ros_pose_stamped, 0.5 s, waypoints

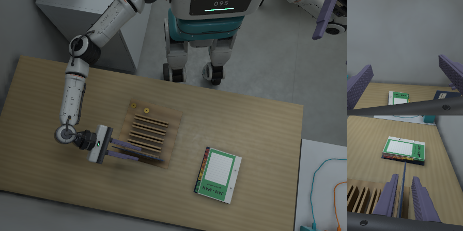R 609 -340 206, 29 80 -53, 94 -34 0, 27. L 383 263 519, 87 -48 -7, -43 -83 37, 128. Base. Camera 646 -198 1106, -19 1 -98, 8 100 0
right_pose: {position: {x: 0.6092, y: -0.3399, z: 0.2064}, orientation: {x: -0.715, y: -0.502, z: -0.398, w: 0.280}}
right_gripper: {position: 0.0268}
left_pose: {position: {x: 0.3831, y: 0.2634, z: 0.5186}, orientation: {x: 0.730, y: -0.046, z: 0.617, w: 0.290}}
left_gripper: {position: 0.1280}
base: {forward: 0.0000, left: 0.0000, turn_left: 0.000}

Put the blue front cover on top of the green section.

right_pose: {position: {x: 0.6084, y: -0.3389, z: 0.1315}, orientation: {x: -0.717, y: -0.500, z: -0.401, w: 0.275}}
left_pose: {position: {x: 0.3832, y: 0.2634, z: 0.5185}, orientation: {x: 0.730, y: -0.046, z: 0.617, w: 0.291}}
